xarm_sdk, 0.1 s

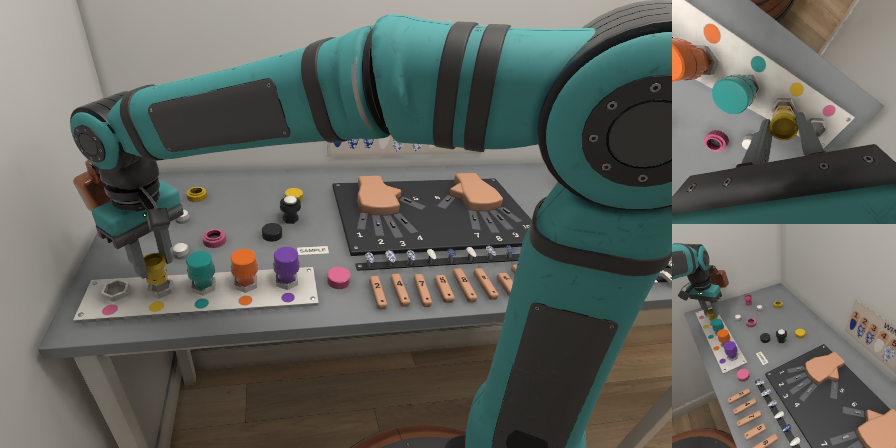R 261 541 68, 0 0 -100, -85 52 0, 34. Camera -226 234 527, 81 3 -59, 8 -100 5
arm.set_servo_cartesian([260.5, 541.2, 68.5, -179.9, 0.3, -121.4])
arm.set_gripper_position(261)

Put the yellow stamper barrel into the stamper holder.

arm.set_servo_cartesian([260.4, 540.3, 61.7, -179.9, 0.3, -121.4])
arm.set_gripper_position(184)
